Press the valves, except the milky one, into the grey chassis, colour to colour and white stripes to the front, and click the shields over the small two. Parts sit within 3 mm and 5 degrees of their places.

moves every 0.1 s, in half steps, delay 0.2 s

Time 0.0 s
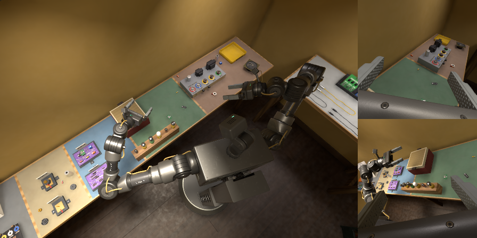C565 R563695374414547519541544580110e670685395 L451735380541525588590503457110e415754268

hold
R500496500 L500496500
R500488500e500488500 L500488500e500488500
R500476500e500474500 L500474500e500474500
R500462500e500462500 L502462500e500462500
R502452500e500456498 L502452498e500454500
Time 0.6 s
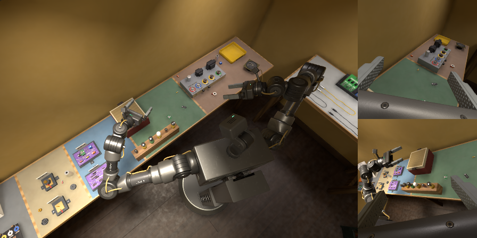C565 R563693374414547519541544580110e670684395 L451733380541525588590503457110e415753268

R502444500e498452498 L500446500e498448500
R500450498e498454498 L500450500e500450500
R500456498e500456500 L500456500e500456500
R500458500e500456500 L500458500e500458500
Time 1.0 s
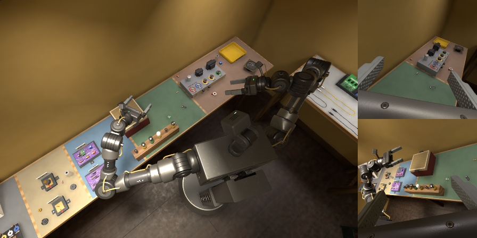C565 R563683374414547519541544580110e670676394 L451723380541525588590503457110e415744268

R500456500e500456500 L500456500e500456500
R500458500e500458500 L500458500e500458500
R500458500e500458500 L500456500e500458500
R500456500e500458500 L500456500e500458500
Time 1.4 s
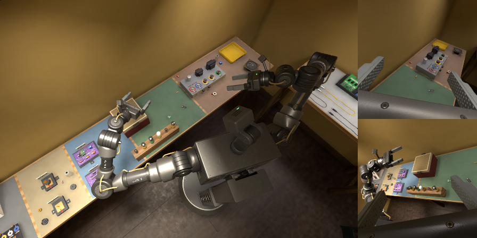C565 R563674374414547519541544580110e670667394 L451715380541525588590503457110e415734268

R500458500e500458500 L500458500e500460500
R502460500e500458500 L500460500e500460500
R502458500e500458500 L502458500e500458500
R500458500e500458500 L502458500e500458500
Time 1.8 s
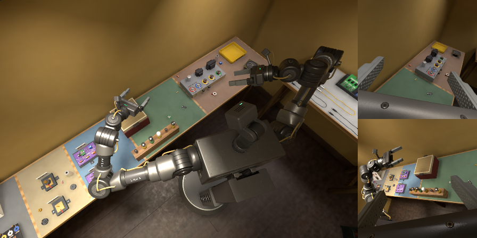C565 R563666374414547519541544580110e670658394 L451706380541525588590503457110e415726268

R500460500e500458500 L502460500e500460500
R500460500e500458500 L500460500e500460500
R500462500e500458502 L500462500e500462500
R500470500e502462504 L500470500e502470498
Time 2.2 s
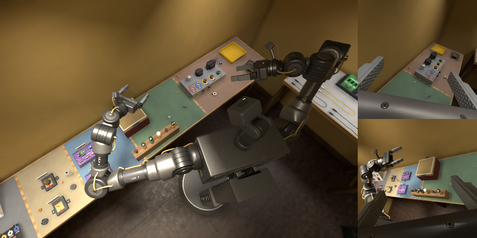C565 R563658374414547519541544580110e670650394 L451698380541525588590503457110e415717268

R500484500 L500484500
hold
L500500500
R500498500
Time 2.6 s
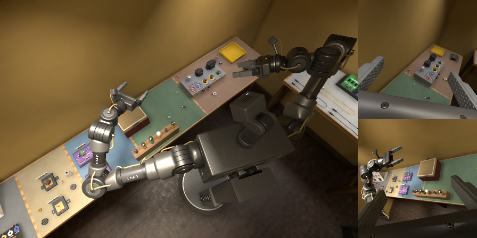C565 R563653374414547519541544580110e670642395 L451693380541525588590503457110e415711268

hold
hold
B500500501
B498500507
B495500517
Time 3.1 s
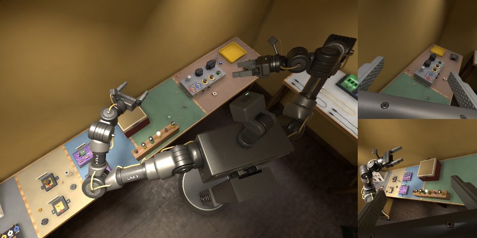C565 R563653374414547519541544580110e670643395 L451693380541525588590503457110e415711268

B492500529
L498498492 B489500540
B486499550
B483499559
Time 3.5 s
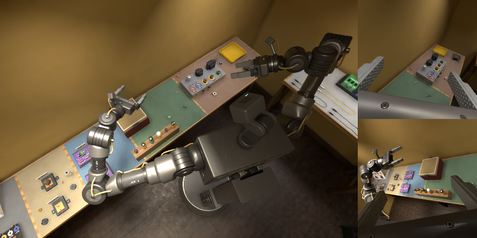C565 R560653373413547514537544582110e666643397 L448693373537525590592503461110e417711259

R500498496 L500498496 B481499565
B480499570
B479499574
L502500498 B478498577
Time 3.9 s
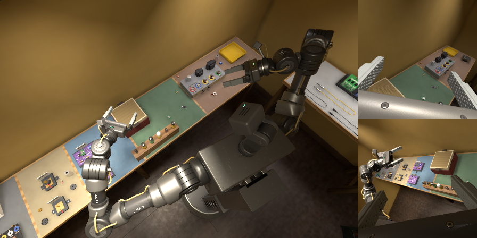C565 R548653362412547499523544587110e648643405 L438693343521525595598502478110e427712226

R500500500 B478498578
B478498577
B479498573
L502498502 B480499568
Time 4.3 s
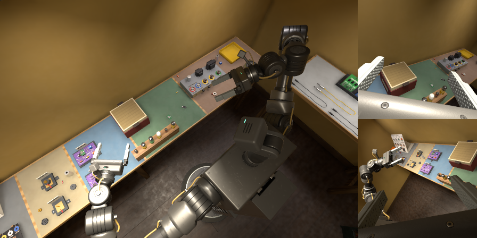C565 R537652345414547479502544590110e624643411 L433693301498525597600503501110e451712185

B482499562
B484499554
R502500504 B487499547
L498500504 B490499536
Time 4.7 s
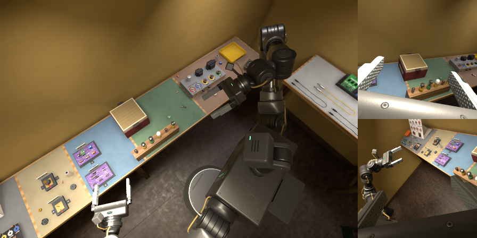C565 R530652328421547461483544588110e601642410 L438693263478524594598503522110e479712154

B493500525
L498500506 B496500513
R500500506 L498500508
hold
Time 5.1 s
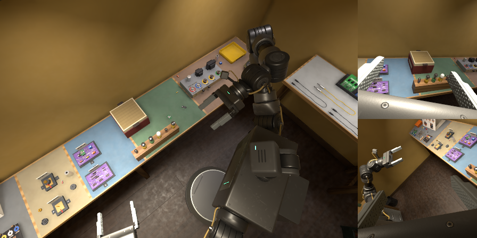C565 R528652318426547452473544586110e589642408 L444693243467524591594503533110e497712139

hold
hold
hold
hold
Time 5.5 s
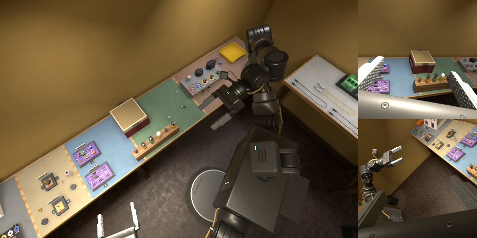C565 R528652318426547452472544585110e588643408 L444693243466525591594503534110e498711138

R496504500500502498500
R484514500498504494500
R468528500496508490500
R448546497494512484500e460498484
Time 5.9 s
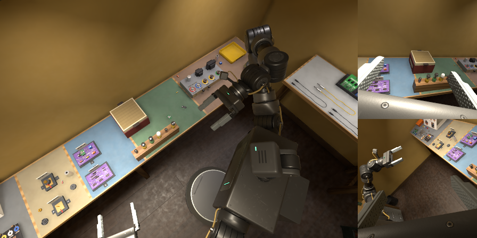C565 R527653318426547452473544586110e588642408 L444693242466524591594503534110e498711138

R432566495494518478500e446496477
R418588495496524472500e430496469
R412610499498528470500e416502461
R410634503500534468500e405508453
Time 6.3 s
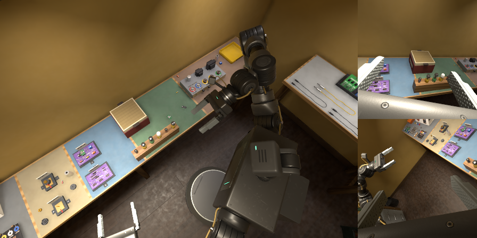C565 R518661318428554456485549586110e580642405 L445693243466525591594503534110e498711138

R414656509504538468500e399514443
R422674515510540470500e395520433
R434686523516540474500e393528427
R446690531522540480500e393538419
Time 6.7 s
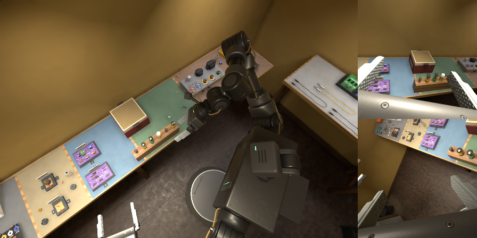C565 R500687318433569472515550585110e562644396 L444693243466525591594503534110e498711138

R462688538526536486500e397546411
R477678546530532492500e405552407
R487664552534526498500e413554403
R495642554536518502500e425558401
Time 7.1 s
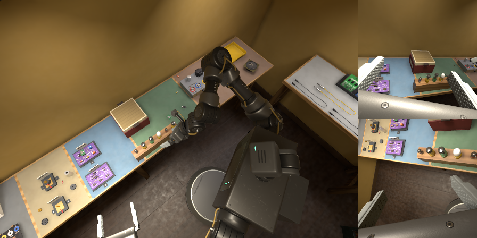C565 R489725323441581498544534583110e541651381 L444693243466525591594503534110e498711138

R499620552536512508500e435558403
R499600546534506512500e445556407
R496578540530500514500e457556413
R496560532526494514500e467550420
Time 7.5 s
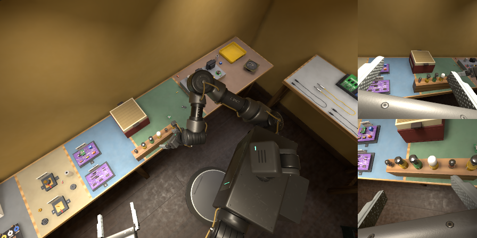C565 R486755334442577526556515582110e525663362 L444693243466525591594503534110e498711138

R496546524522492514500e473544430
R494532516518490512500e481538438
R494522510514492510500e487532448
R494514506510492508500e494522460
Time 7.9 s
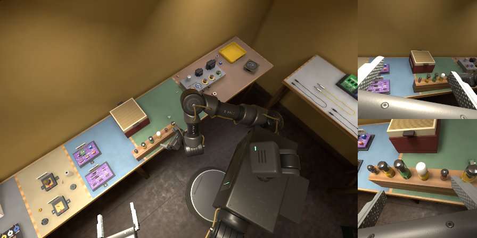C565 R485768340435566537553505585110e518673346 L444693243466525591594503534110e498711138

R498508504506494504500
R500504502504498502500
hold
hold
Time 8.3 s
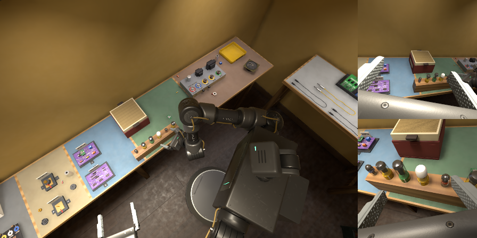C565 R484772342429559538548501588110e516678338 L444693243466525591594502534110e498711138

hold
R508496516500498498460
R516496536498494498460
R527504560498490496460
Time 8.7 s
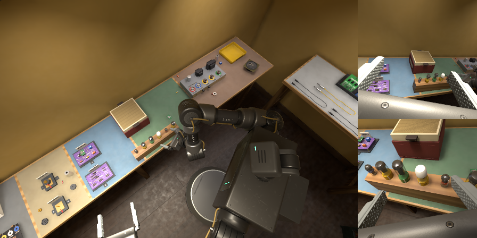C565 R484772342429559539548500588110e516679337 L444693243466525591594503534110e498711138

R533522574498488496460
R529544564498490496460
R518562540498494498466
R508556518
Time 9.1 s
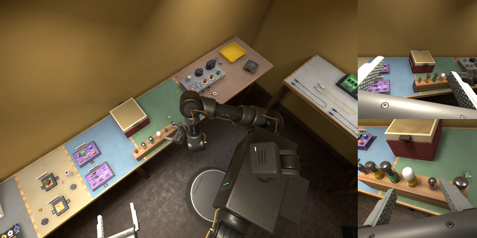C565 R489773352428561534542500591067e517679351 L444693242466524591594503534110e498711138

R504538504
R500518498
hold
hold
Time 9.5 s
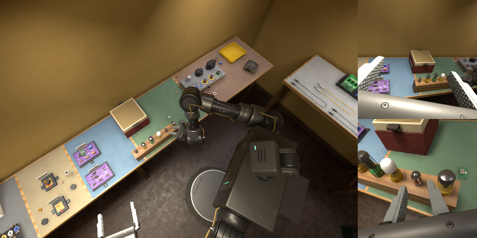C565 R491784358428561532540500592033e518689360 L444693243466525591594503534110e498711138

hold
hold
R490510506498500494500e517496554
R476518510496500490500e537500604
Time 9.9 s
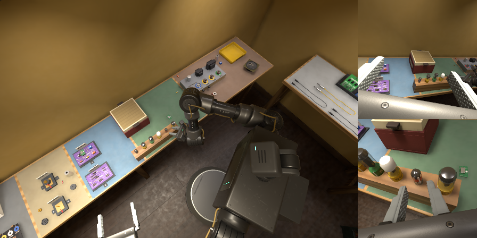C565 R491784358428561532540500592033e518689360 L444693243466525591594503534110e498711138

R464522516496500492500e547516615
R462524520496498494500e545524597
R466520518e539526576
R470514510e531528556
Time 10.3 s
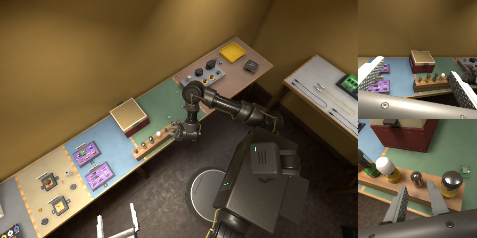C565 R487787359431565531541500591033e523690374 L444693242466524591594502534110e499711138

R478510504e522526538
R486510504e518520524
Re510508512
hold
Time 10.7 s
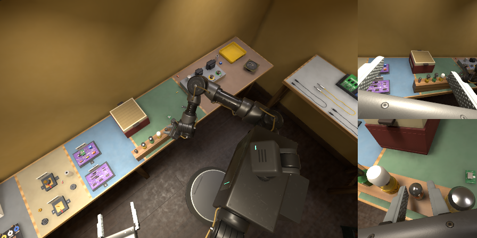C565 R481791362432566530540500592033e530696386 L444693243466525591594503534110e498711138

hold
hold
R500498498500500500467
hold
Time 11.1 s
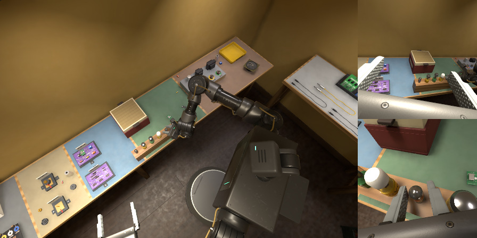C565 R480792363431566530540500592033e531697388 L444693243466525591594503534110e498711138

R500500500
hold
hold
hold
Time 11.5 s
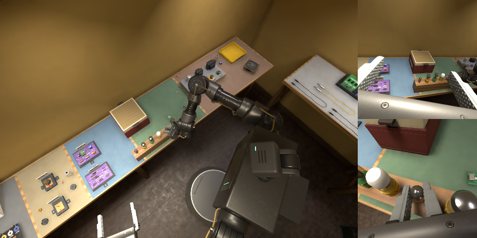C565 R480791362431566530540500592019e531697387 L444693243466525591594503534110e498711138

hold
hold
R502482502e508500514
R504464510500502500500e518498528
R510450540500510500500e539502548
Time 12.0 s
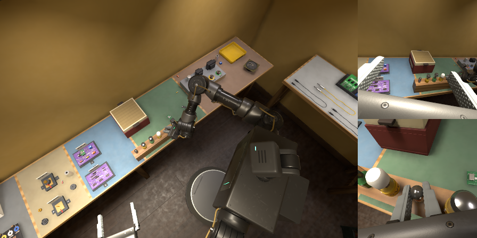C565 R480791362431566530540500592019e531697388 L444693243466525591594503534110e498711138

R521450574500518500500e547490555
R529464600500524500500
R531478612502526500500
R535490618502528500500
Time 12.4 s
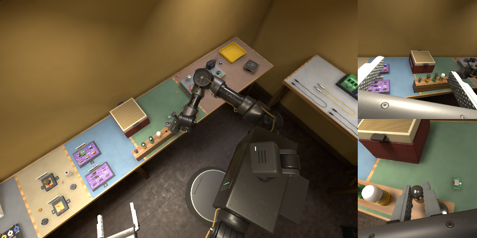C565 R483782372434567535547500588019e537696396 L444693243467524591594503534110e498711138

R537494618500528500500e559486553
R539496616500528500500
R543496613500528500500e569504551
R551498611500530500500e575516547
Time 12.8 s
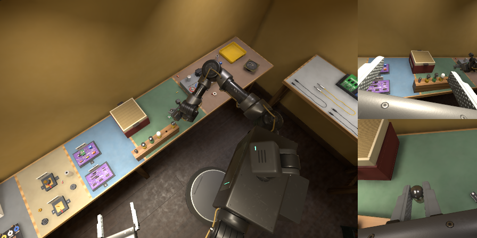C565 R490780396442567547563500578019e549693407 L444693243467525591594503534110e498711138

R557498611500530500500
R559498607502530500500
R565498603502530500500
R569498599500530500500
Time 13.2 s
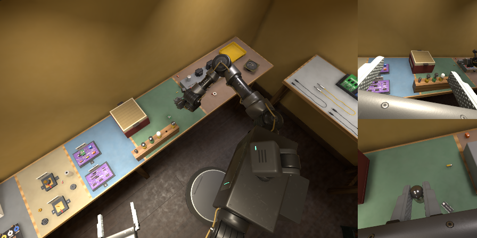C565 R501779418453567558578500563019e563694417 L444693243467525591594503534110e498711138

R575498595500530500500e564496525
R577500593500530500500e562498519
R579506591500528500500e562502521
R573516583500526500500e564520515
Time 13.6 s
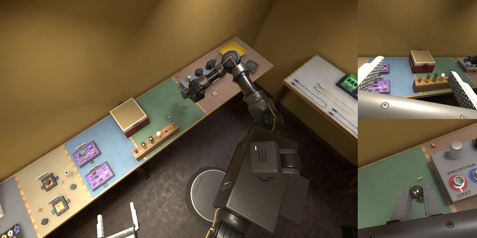C565 R515779438466567566589500545019e577694423 L444692243466525591594503534110e499711138

R563524571502524500500e552530513
R547536551502518500500e532532508
R530540534500510500500e516520506
R516536516500504500500
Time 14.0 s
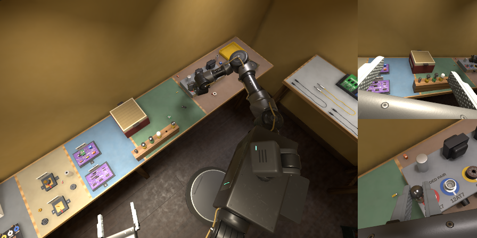C565 R529783454479566572596500529019e589698426 L444692243466525591594503534110e499711138

R506526506500502500500
R500514500
hold
hold
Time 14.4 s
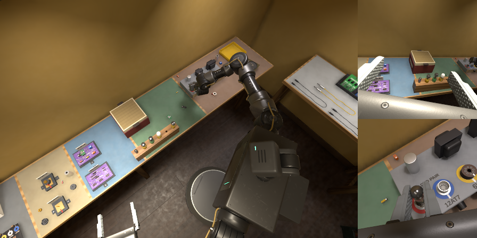C565 R532789457481566572597500526019e591701426 L444693243466525591594503534110e498711138

hold
R498500500
R494502500
R494506500
R496510500
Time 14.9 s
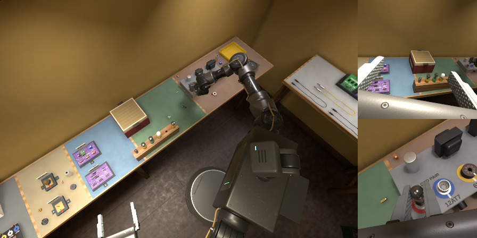C565 R532790457481566572597500526019e591702426 L444693243466525591594503534110e498711138

R498512498
R500512498
R502512500
R502512500
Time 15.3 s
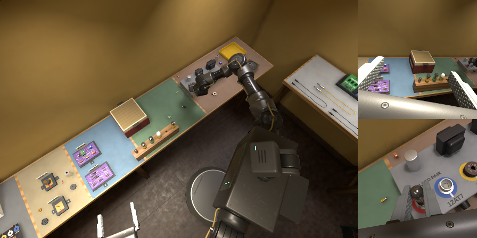C565 R531792457481566572597500526019e589703426 L444693243466525591594503534110e498711138

R500512500
R500512500
R500512500
R500512500
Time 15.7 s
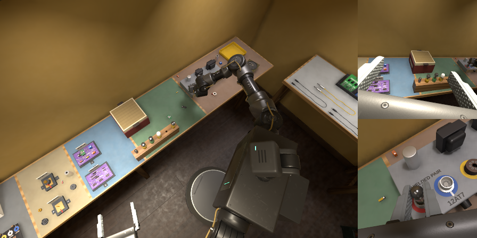C565 R531794457481566572597500526019e589704426 L444693243466525591594503534110e498711138

R500512500
R500512500
R500512500
R502514500
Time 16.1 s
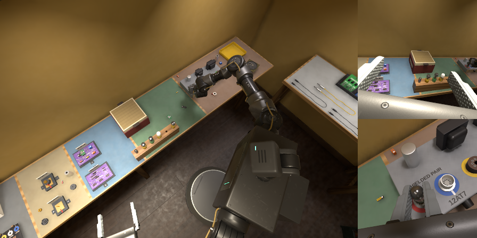C565 R531797457481566572597500526019e588706425 L444693243466525591594503534110e498711138

R500518500
R500522502
R500526502
R500524500
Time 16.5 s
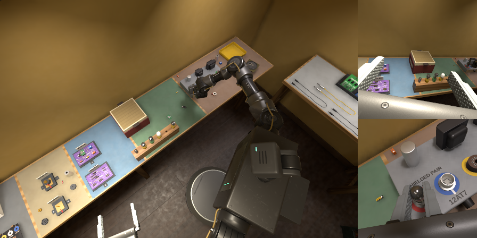C565 R531798457481566573597500525019e588707425 L445693242466524591594503534110e498711138

R500530500e502520498
R500534500e508524500
R498506506498500500500e502498500
R498506504e496490502
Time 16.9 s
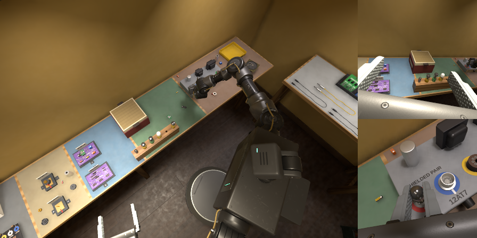C565 R531798457481565574597500525019e588708425 L445693241466524591594503534110e498711138

R498506504496500498500
hold
hold
hold
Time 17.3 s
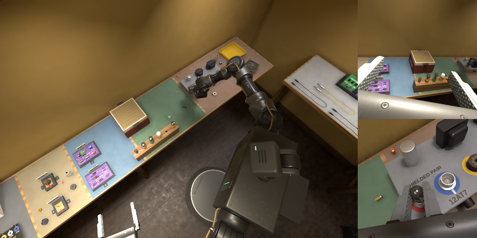C565 R531798457481566573597500525019e588707425 L444693243466525591594503534110e498711138

R498502502
hold
hold
hold
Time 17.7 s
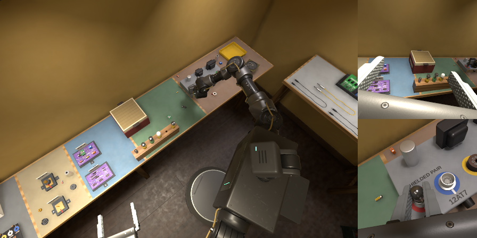C565 R531798457481566573597499525019e588707425 L445693243466524591594503534110e498711138

R500500500
hold
hold
hold
hold
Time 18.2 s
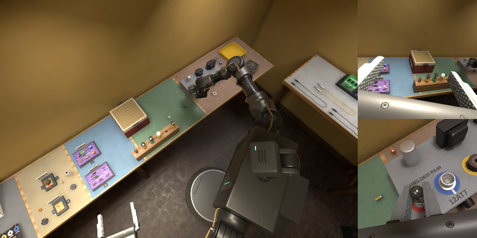C565 R531798457481566573597500525019e588707425 L444693243466525591594503534110e498711138

R500500500500500500514
hold
hold
hold
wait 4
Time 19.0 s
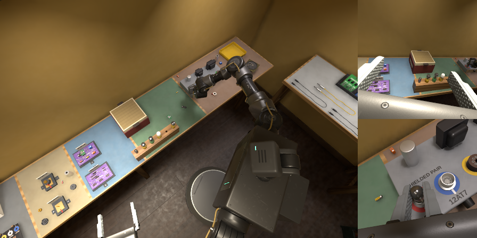C565 R531798457481566573597500525024e588707425 L444693243466525591594503534110e498711138

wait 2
R502488490
R502474478498498502500
R488460458498496502500
R469454440500492500500
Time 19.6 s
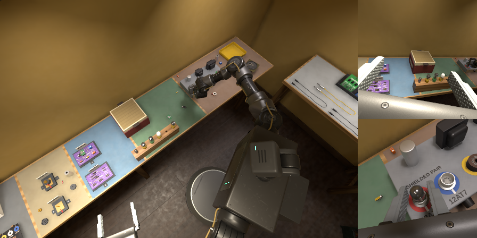C565 R531798457481566573597500525033e588707425 L444693243466525591594503534110e498711138

R443458427502488500500
R427468423502486500500e420492477
R417476423502484500500e412492471
R415480423502484500500e408490467
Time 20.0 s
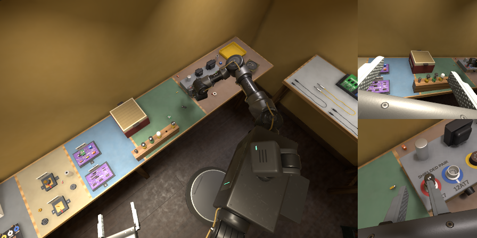C565 R526789446477566571595501531033e584704424 L445692243466525591594503534110e498711138

R415482423500484500500e408482459
R415484425500484500500e409478455
R413484425502482500500
R413486423502482500500e421486449
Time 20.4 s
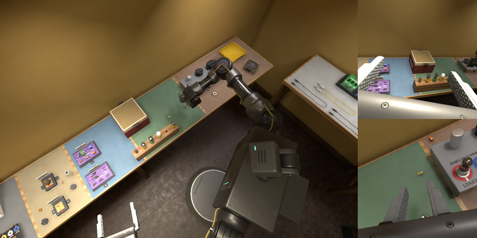C565 R509785430469566569591501541033e566702418 L444693243466525591594503534110e498711138

R415486421500482500500e423476445
R419486421500482500500e429478447
R421484417500482502500e439488447
R427486413500482502500e445496447
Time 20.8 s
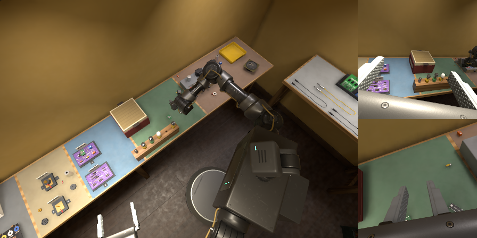C565 R491782415461565565585500552033e549698407 L444693243466525591594503534110e498711138

R431484411500482502500
R433484407502480500500
R437484405502480500500
R441486401500480502500
